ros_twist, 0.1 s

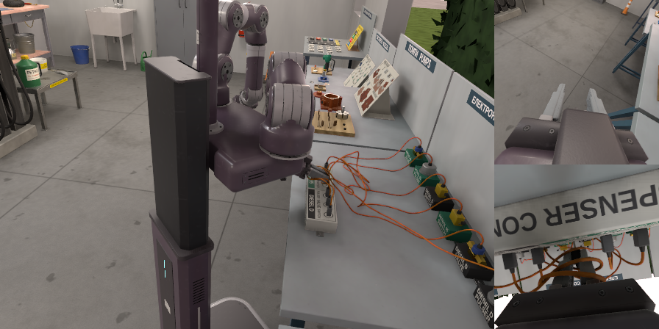R 421 -21 930, 69 -62 -37, 67 74 1, 17. L 350 465 1047, 26 78 -57, 95 -31 1, 44. Base. Camera -487 -810 1605, 50 72 -48, 83 -55 6

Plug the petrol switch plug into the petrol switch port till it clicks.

right_twist: {linear: {x: 0.007, y: 0.001, z: -0.011}, angular: {x: 0.00, y: 0.00, z: 0.00}}
right_gripper: {position: 0.000}
left_twist: {linear: {x: 0.000, y: 0.000, z: 0.000}, angular: {x: 0.00, y: 0.00, z: 0.00}}
left_gripper: {position: 0.044}
cmd_vel: {linear: {x: 0.000, y: 0.000}, angular: {z: 0.00}}
